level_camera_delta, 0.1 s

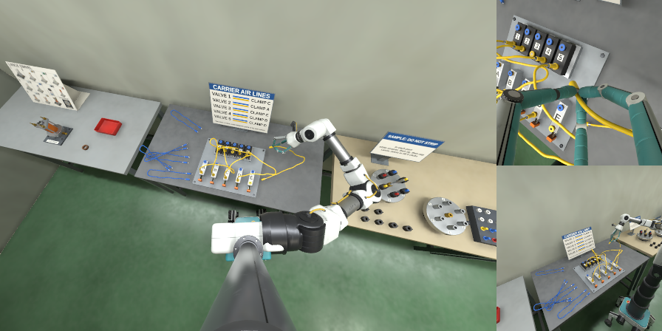R 156 908 472, -47 86 19, 81 51 -31, 2, tips 0 -11 199, 5 3 199, -2 5 199. Base. Head -2 69. Camera 1140, -1 93 36, 100 1 0

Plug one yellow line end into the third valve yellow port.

R462486515496481484507t500515495i482490492m516487491 B500500500
